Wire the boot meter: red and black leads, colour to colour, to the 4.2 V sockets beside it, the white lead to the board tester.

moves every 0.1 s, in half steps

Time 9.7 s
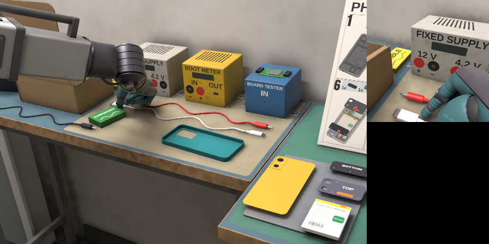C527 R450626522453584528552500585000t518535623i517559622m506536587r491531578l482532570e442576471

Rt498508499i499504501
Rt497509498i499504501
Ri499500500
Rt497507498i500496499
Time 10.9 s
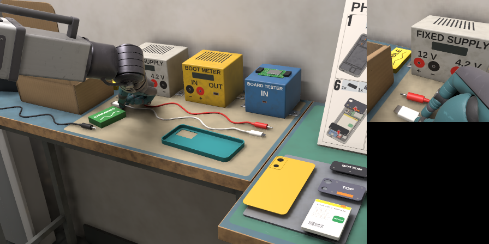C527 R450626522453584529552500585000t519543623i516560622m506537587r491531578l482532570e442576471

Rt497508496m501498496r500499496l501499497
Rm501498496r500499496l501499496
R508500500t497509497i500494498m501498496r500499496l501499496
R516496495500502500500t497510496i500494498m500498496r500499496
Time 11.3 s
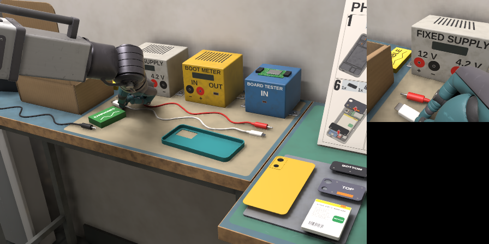C527 R450626522453584528552500585000t519544622i517553620m506536585r492530574l482531566e442576471

R529494486500506500500m500498496r500499496l501500497
R537496476500512500500i501494498m500498496r500499496
R544500470500514500500t498507498i501496499m500498496l501500498
R542500470500516500500t498509497i501495498m501498496r500500497
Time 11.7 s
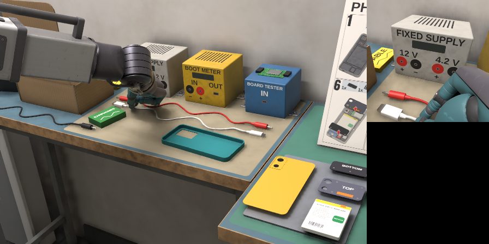C527 R458625518455584532558500581000t518543622i517554621m506535583r492529570l483531562e446575466

R536500472500518500500t498510496i501493498m501498496r500500497l501500498
R529500474498518498500i501492497m501499496r500500496l501500498
R523502475498518500500t499512495i502491497m500499496r500499496l501500497
R521502477500518500500t499513494i502490496m500499496r500500496
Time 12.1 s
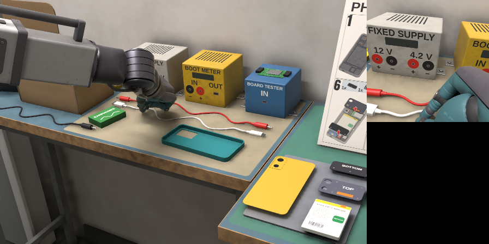C527 R464625512460584537568500573000t518543623i517554620m506535581r492529567l483531560e447575461

R519502479500518500500t498510496i501493498m500499496r500500496l500500497
R519502479500518498500t498505498i500497499m501499496r499501498l500501500
R517502479500518500500t498504498i500497499m501499496r499501500l501500503
R517500481500518500500r499501503l501500505
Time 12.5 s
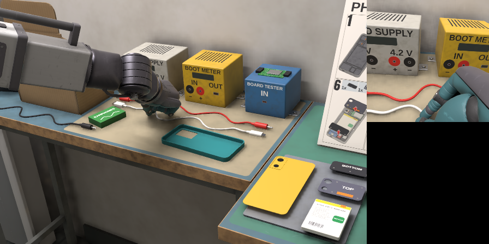C527 R468626507465584542577500563000t517543623i517554621m506535580r492529565l483531558e445575457

R517500483500518500500i500497499m500498497l501500505
R515502485498514500500m500498498r500500502
R509502490498508500500i501498499m500499499
hold
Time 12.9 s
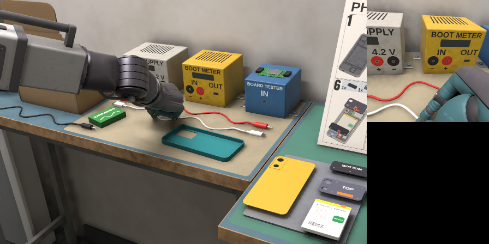C527 R471626504470584545583500556000t517543622i517554621m506534579r492529569l483531562e444575454

Rl500500502
Rt498505498i500498499m500499499
Ri500498499
Rl501501501
hold
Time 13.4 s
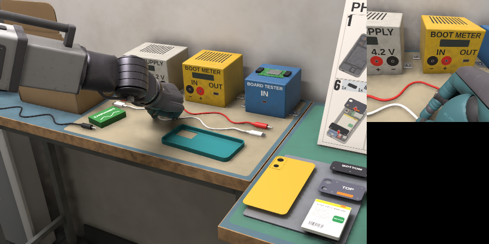C527 R471626504470584545583500555000t517543622i517555620m506534579r492529570l483531563e444575454

R500502502t499504498
hold
R500500502t498499500i498514503m500502508r499502508l500501508
Ri498511502
Ri499508502
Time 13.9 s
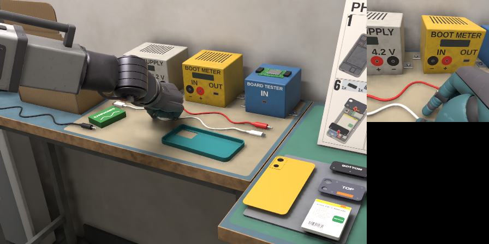C527 R471626504470584545583500555000t517542622i516565623m506535584r491531577l482532569e444575454

Rt498500500i500501500
Ri500499500l500501501
Rt498501500i500498500
Rt498502499i500499500
Rt497500499i500497499
Ri501496499
Ri500498500
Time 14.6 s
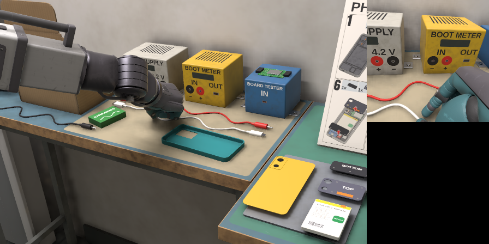C527 R471626504470584545583500555000t516542622i516561622m506536585r491532578l482532570e444575454

Rt498498500i499503501
hold
Ri500499500
Rt498499500i501496499
Rt498499500
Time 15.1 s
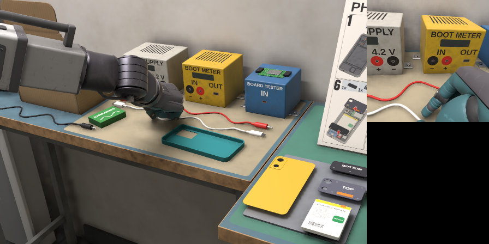C527 R471626504470584545583500555000t516540622i516561622m506536587r491532578l482532570e444575454

Ri500497500
Ri499504501
hold
Ri500501500
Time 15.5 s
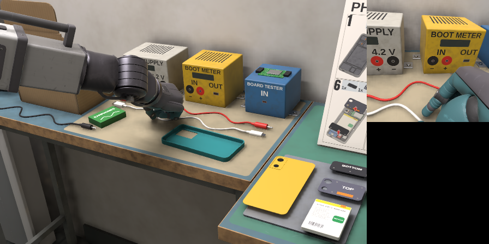C527 R471626504470584545583500555000t515539622i516562622m506536587r491532578l482532570e444575454

Ri501496499
Ri501497500
Ri500502501
Ri499504501
Ri499500500
Ri500496499
Rt499500500
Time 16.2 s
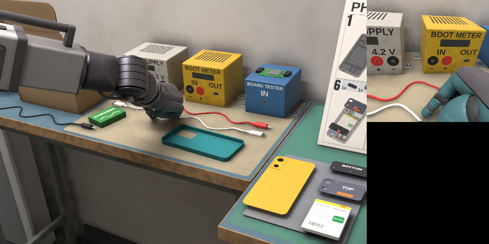C527 R471626504470584545583500555000t515539622i516561622m506536587r491532578l482532570e444575454

Ri501496499
Ri500503501
Ri499505501
hold
Ri500499500
Ri501496499
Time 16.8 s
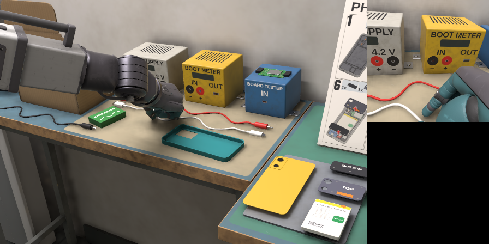C527 R471626504470584545583500555000t515539622i516563622m506536587r491532578l482532570e444575454

Ri501495499
hold
Ri499504501
Ri499504501
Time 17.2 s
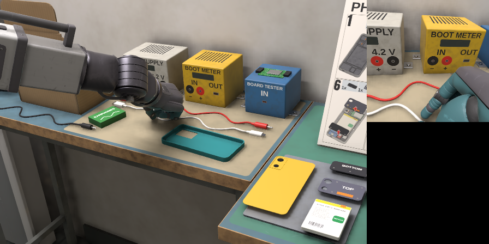C527 R471626504470584545583500555000t515539622i516560622m506536587r491532578l482532570e444575454

Ri500499500
hold
Ri501496499
R496496506t499495499i500502500
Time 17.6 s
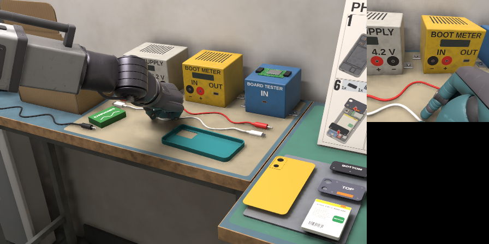C527 R471626504470584545583500555000t515539622i517557621m506536587r491532578l482532570e444575454

R485484517500496500500t499493500i499505501
R473478527500490500500
R464484536500480500500
R462494540500472500500t501499500i500501500
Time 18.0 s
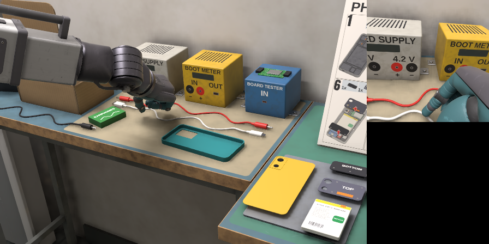C527 R465622510466584542577500563002t514532622i516563622m506536587r491532578l482532570e442572458

R460500544500468500500
R460502544500468500500
R462500544500468502500
R464500540500472502500
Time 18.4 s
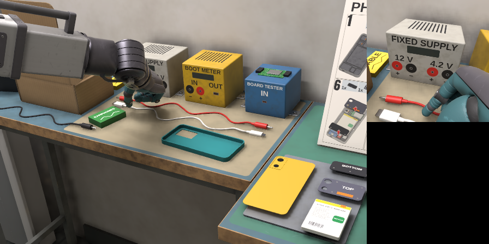C527 R456622519457584532561500580002t515532622i516563622m506536587r491532578l482532570e443572466

R470506534502478500500
R477512527502484500500
R483518517
R489518509
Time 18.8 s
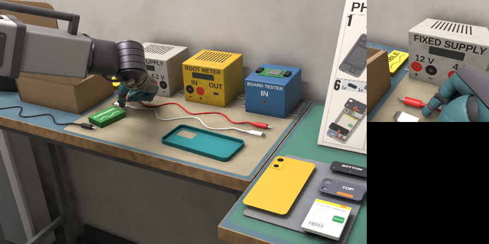C527 R451625524454584529553500585002t515532622i516563622m506536587r491532578l482532570e443574471

R496512502
R500504500
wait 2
Rt499503500i500497499
Rt500505500i501495499
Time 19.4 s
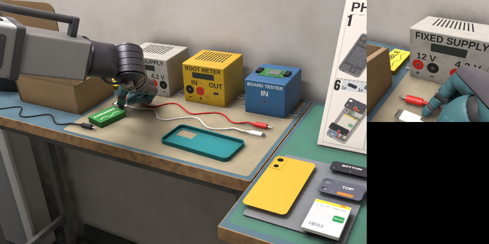C527 R450626524454584529553500585000t515533622i516561622m506536587r491532578l482532570e442576472

Ri501497499
Rt500504500i500504501
Rt500504500i499505501
Rt500504500
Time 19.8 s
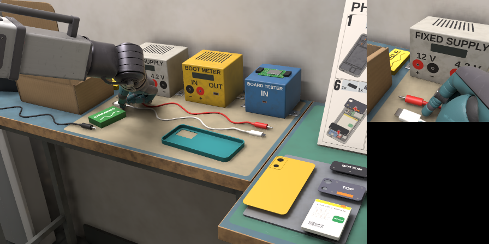C527 R450626524454584529553500585000t516538622i516564622m506536587r491532578l482532570e442576472

Rt500504500i500499500
Rt499505500i500496499
Ri500496499
Ri500497499
Ri499503501
